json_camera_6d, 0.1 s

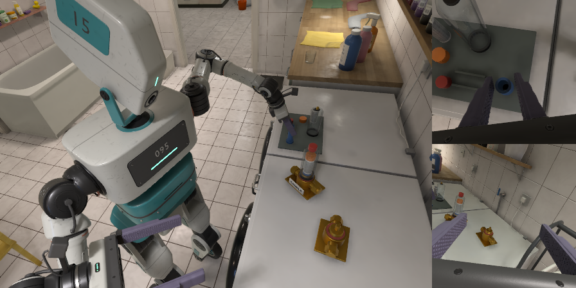R -59 195 496, 92 -21 34, 40 44 -80, 128. L 346 -65 1175, 53 61 58, 0 69 -72, 37. Base. Camera 1702, -10 -72 -69
{"right": {"position": [-0.059, 0.195, 0.496], "rotation": [-0.023, -0.872, -0.489, 0.398, 0.441, -0.805], "gripper": 0.128}, "left": {"position": [0.346, -0.065, 1.175], "rotation": [0.845, -0.388, -0.368, 0.001, 0.690, -0.724], "gripper": 0.037}, "base": [0.000, 0.000, 0.000]}

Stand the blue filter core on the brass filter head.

{"right": {"position": [-0.059, 0.195, 0.496], "rotation": [-0.023, -0.872, -0.489, 0.398, 0.440, -0.805], "gripper": 0.128}, "left": {"position": [0.346, -0.065, 1.175], "rotation": [0.845, -0.388, -0.368, 0.002, 0.690, -0.724], "gripper": 0.016}, "base": [0.000, 0.000, 0.000]}
